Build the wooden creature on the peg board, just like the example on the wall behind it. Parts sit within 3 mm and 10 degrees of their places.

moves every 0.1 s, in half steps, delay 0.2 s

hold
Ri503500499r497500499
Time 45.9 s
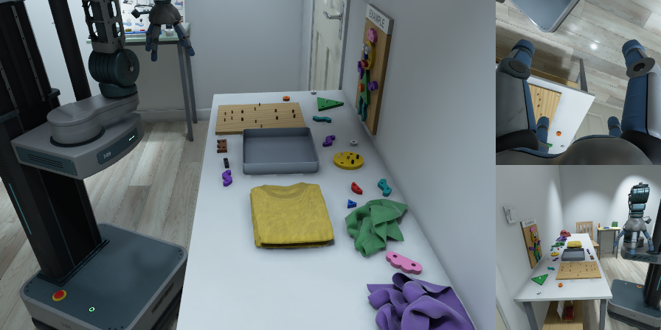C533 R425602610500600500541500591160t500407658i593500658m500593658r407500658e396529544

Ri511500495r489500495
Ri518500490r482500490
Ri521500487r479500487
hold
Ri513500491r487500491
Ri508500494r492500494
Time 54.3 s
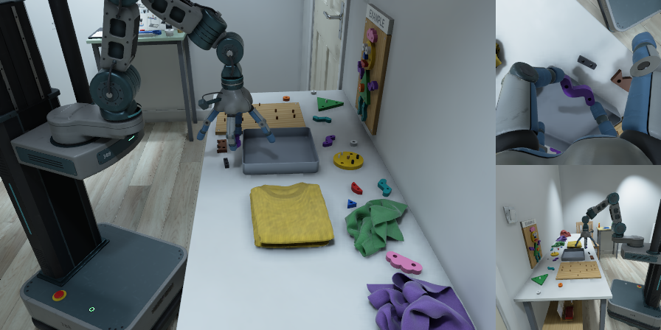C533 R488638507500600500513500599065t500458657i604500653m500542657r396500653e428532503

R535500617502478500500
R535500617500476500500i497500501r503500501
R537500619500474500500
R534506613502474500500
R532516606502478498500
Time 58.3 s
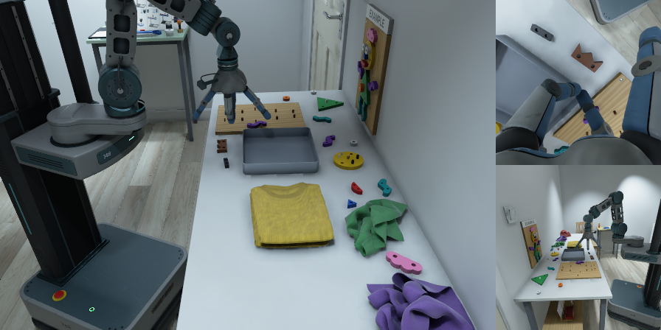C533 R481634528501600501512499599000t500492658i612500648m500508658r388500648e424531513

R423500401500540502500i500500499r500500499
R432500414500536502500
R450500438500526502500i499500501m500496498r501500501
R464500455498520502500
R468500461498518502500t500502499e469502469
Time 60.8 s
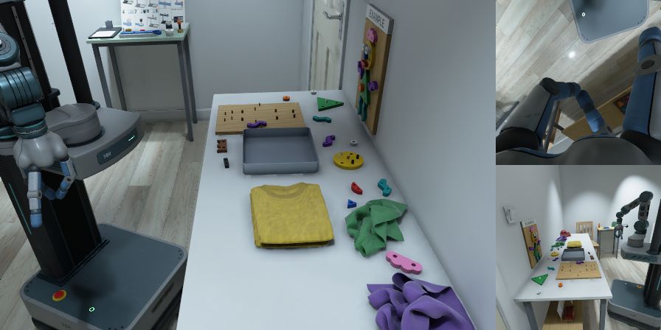C533 R382635437501600500600499505000t500492656i612500648m500508657r388500648e342529480

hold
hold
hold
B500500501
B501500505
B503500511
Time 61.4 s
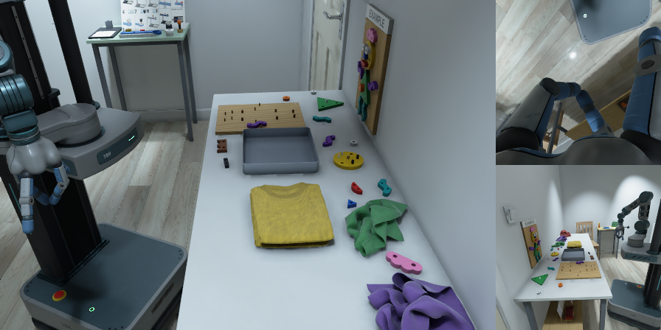C533 R379638436501600500600499504000t500492656i612500648m500508657r388500648e342529480

B506500518
B508500525
B509500532
B511500538
B513501543
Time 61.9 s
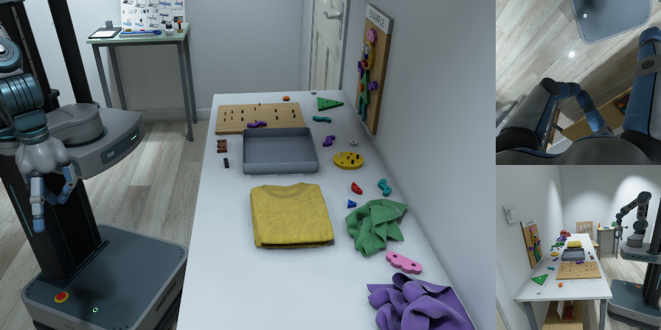C533 R385638436501600500600499508000t500492656i612500648m500508657r388500648e346529479

R502502500 B515501548
B516501553
B517501558
B519501563
R502498502 B521501567
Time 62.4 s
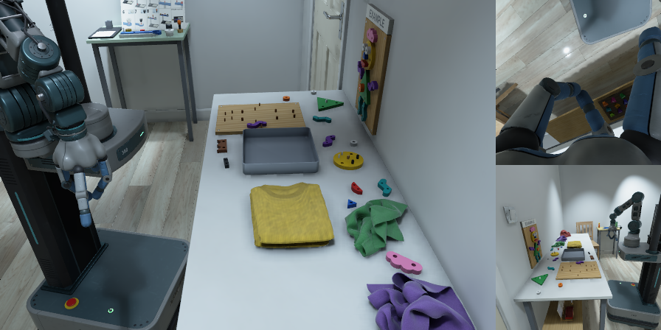C533 R406638440500600500597499525000t500492656i612500648m500508657r388500648e360529475

B522501571
B522502575
B523502578
B524502579
B525502581
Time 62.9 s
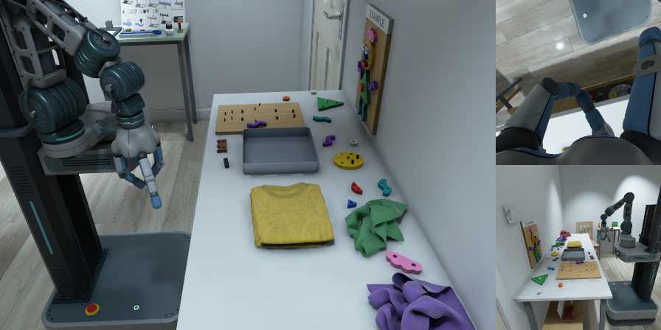C533 R435638453500600500587500549000t500492656i612500648m500508657r388500648e382529475

B525502583
B525502584
B526502584
B526502585
B526502584
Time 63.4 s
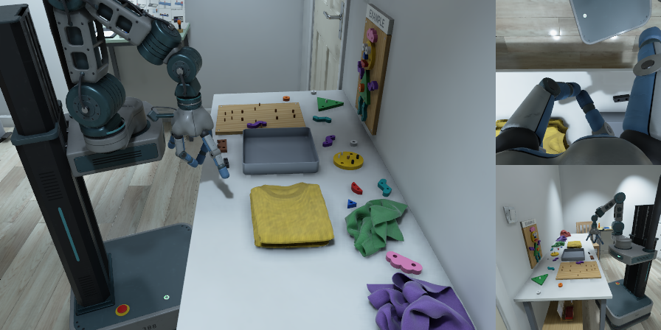C533 R465638477500600500568500574000t500492656i612500648m500508657r388500648e407529482

B525502583
B524502581
B524502579
B523502577
B522502574
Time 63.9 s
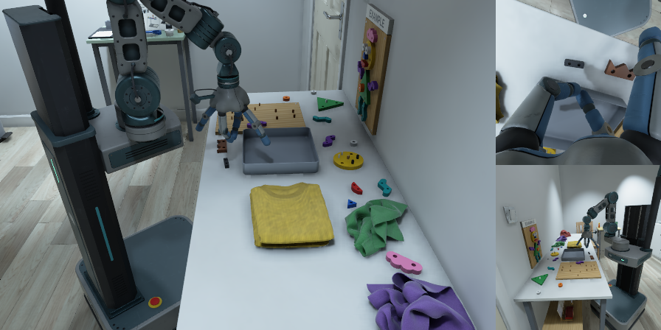C533 R486638510500600500541500591000t500492656i612500648m500508657r388500648e430529497

B521502570
B521502565
B519502561
B517502557
R500500498 B516502552
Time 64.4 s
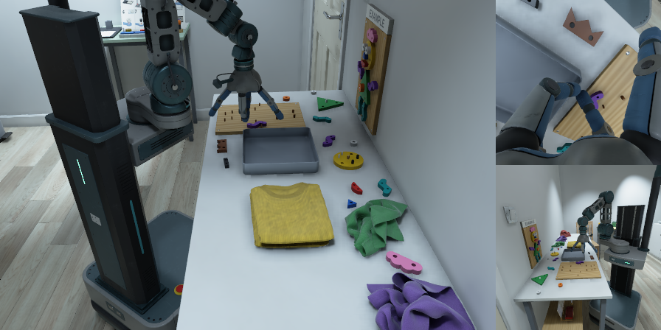C533 R495638543500600500514500599000t500492656i612500648m500508657r388500648e445529515

B514501546
B512501540
B511501536
B509501531
R500500500 B507501524
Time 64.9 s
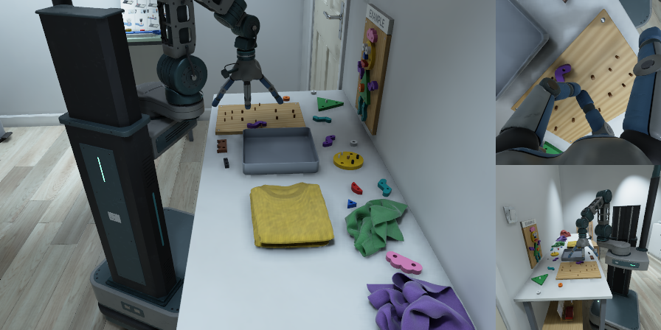C533 R495638567500600500495500600000t500492656i612500648m500508657r388500648e452529529

B505501517
R500500498 B503501511
B501501506
B500501511
B500501526
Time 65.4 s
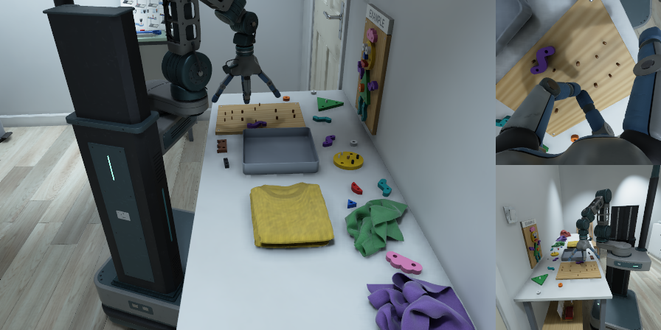C533 R494638577500600500487500599000t500492656i612500648m500508657r388500648e454529536

B500501544
R500500502 B500501557
B500501564
R498500502 B500501566
B499501564
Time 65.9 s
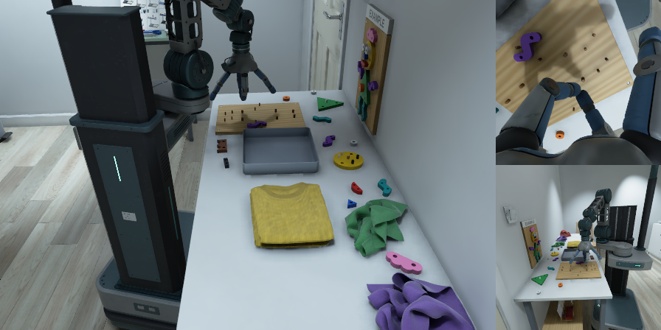C533 R489638588500600500474499596000t500492656i612500648m500508657r388500648e455529543

B499501557
B499501545
B500501529
R502500498
hold
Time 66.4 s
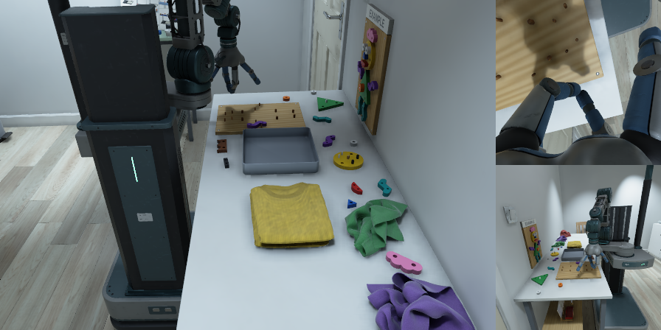C533 R479638602500600500455500589000t500492656i612500648m500508657r388500648e454529550

hold
hold
hold
hold
R505488490500510500500t500498501i501500499m500501500r499500499 B500500500
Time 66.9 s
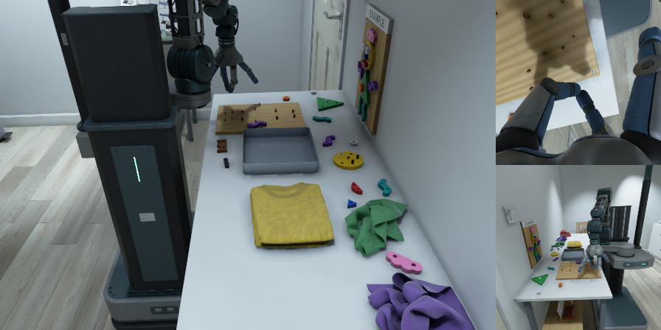C533 R478638603500600500453500588000t500492656i612500648m500508657r388500648e454529551

R512480479500522500500t500481503i506500496m500518503r494500496
R522480458500540500500t500469502i511500492m500531502r489500492
R531486443500554500500t500462500i511500491m500537501r489500491
R536492434500568500500t500472499m500531499e488500461
R536498434498576500500e493500466
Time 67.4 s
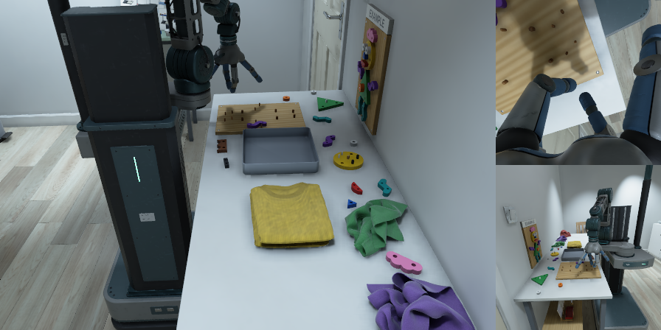C533 R481635598500600501468499595025t500477659i617500645m500521659r383500645e452529546

R534502435498578500500m500509499
R535500441500578500500t500499499i501500499
R500500502500500500500
hold
hold
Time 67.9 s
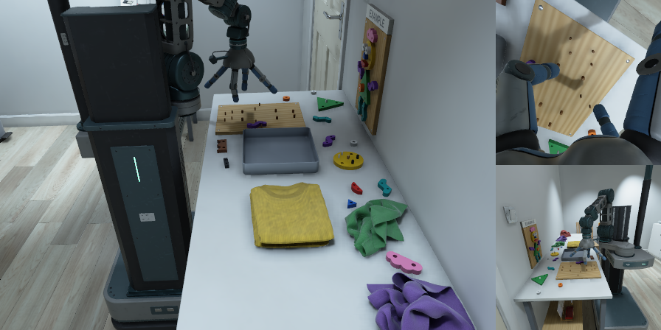C533 R490634582500600500534500594083t500449658i624500639m500551658r376500639e449529537

hold
Rm500499500
hold
R503494494500504500500
R509484485500514500500
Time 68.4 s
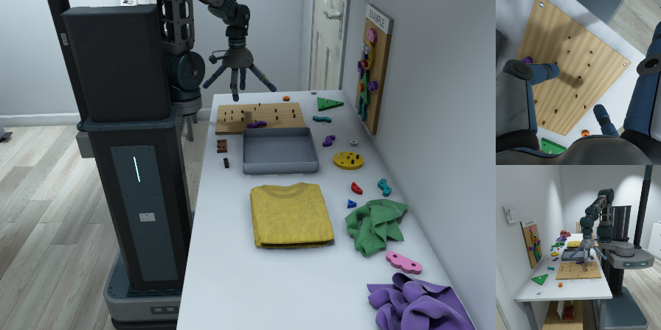C533 R488634585500600500520500598083t500449657i624500638m500551658r376500638e450529539

R517480470500530500500
R526482455500544500500
R500500500500500500500
hold
hold
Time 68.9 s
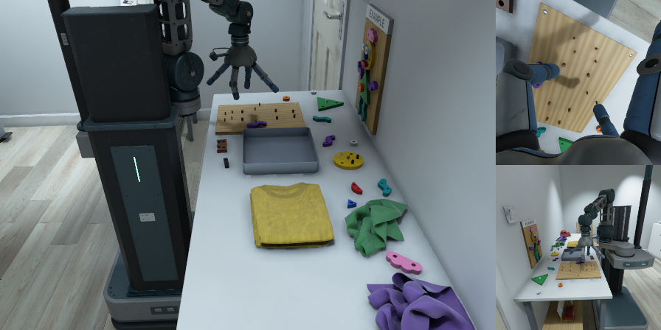C533 R491631579500600500539500592082t500449657i624500638m500550658r376500638e447529535

hold
hold
R500498500
R503490492500508500500
R510480481500518500500
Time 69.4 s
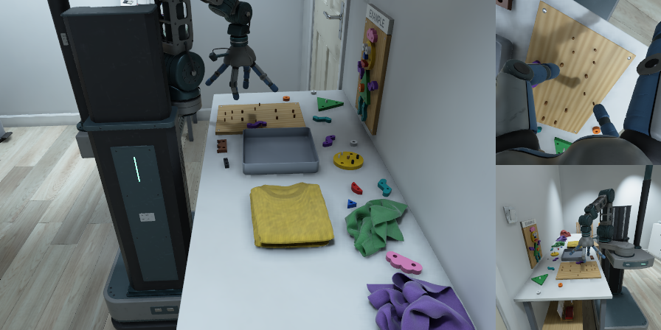C533 R490632582500600500531500595082t500449657i624500638m500550658r376500638e448529536

R519480466500532500500
R500500500500500500500
hold
hold
hold
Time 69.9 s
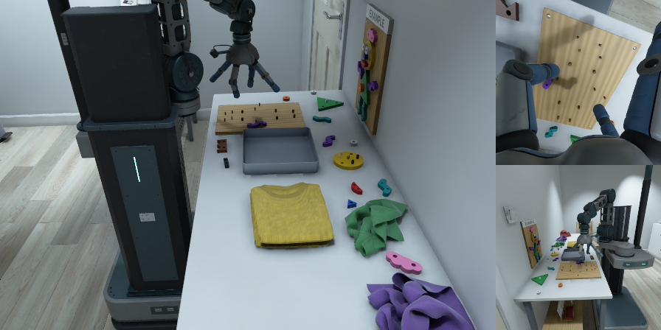C533 R492629578500600500541500591082t500449657i624500638m500550658r376500638e446529534

hold
hold
hold
R502502498500502500500
R504504498498506500500
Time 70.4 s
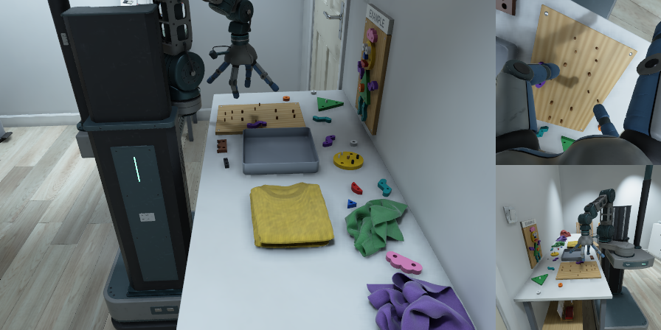C533 R491630580500600500536500593082t500449657i624500638m500550658r376500638e447529535

R507506493498510502500
R511506491498514502500
R513510489496518502500
R515512487494520503500
R517514484494524505500
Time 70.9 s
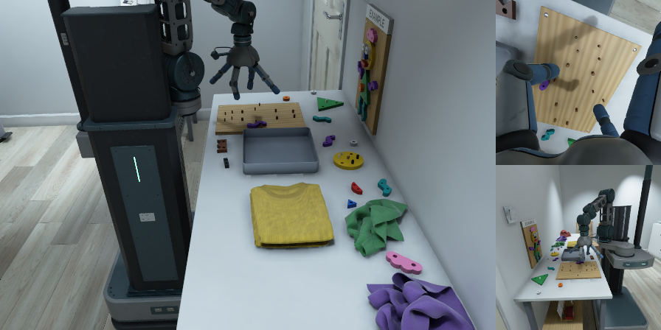C533 R493631578498600498546503589082t500449657i624500638m500550658r376500638e449529537

R516516480494528505500e516500527
R516518480492532505500e517500531
R514518483490534505500e519500530
R514518477490536505500e523500530
R512520475490540505500e523500532
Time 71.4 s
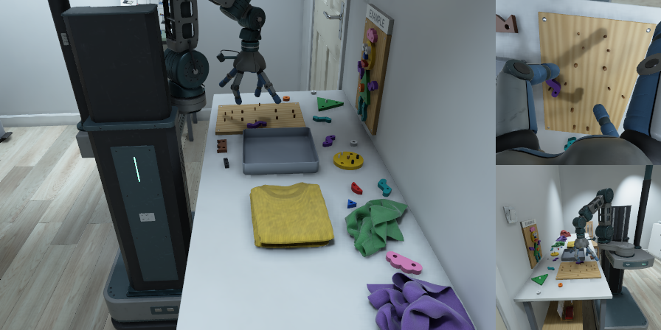C533 R497635574493600494565509576082t500449657i624500638m500550658r376500638e452529542

R508522477489544507500e525502534
R502522476489546507500e525502536
R498522476487546507500e525500536
R494520478487548507500e525500536
R490520477487550507500e523502536
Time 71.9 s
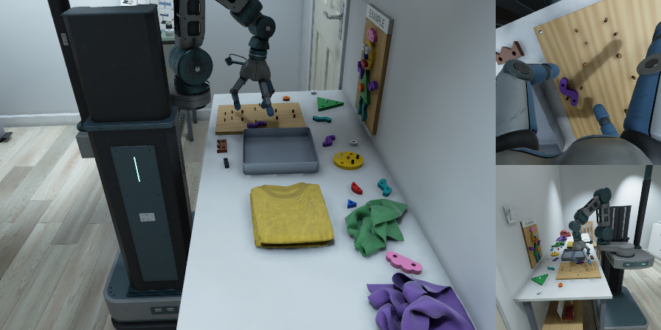C533 R498641567483598489587520544082t500449657i624500638m500550658r376500638e459529550

R484518475485552507500e522502538
R482516476480554506500e520502538
R479512472478554504500e517502537
R479508464476556502500e513502535
R476506460472556501500m500501500e511502535
